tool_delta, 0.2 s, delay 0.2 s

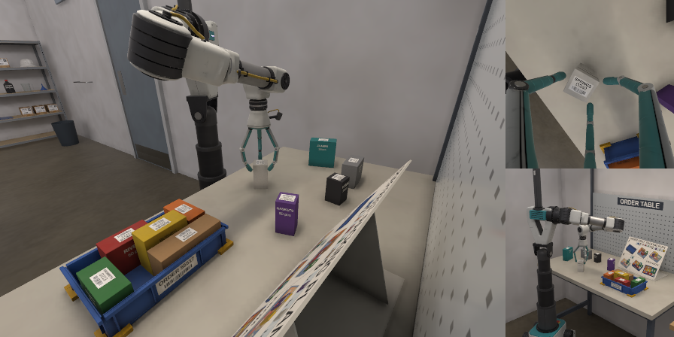R 14 340 785, 0 100 0, -3 0 -100, 78, tips 0 -61 199, 32 19 199, -33 20 200. Base. Camera 432, -2 41 91, 100 4 0

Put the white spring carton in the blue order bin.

R500500500500500500470t500519500i489494501m512492500 B500500500
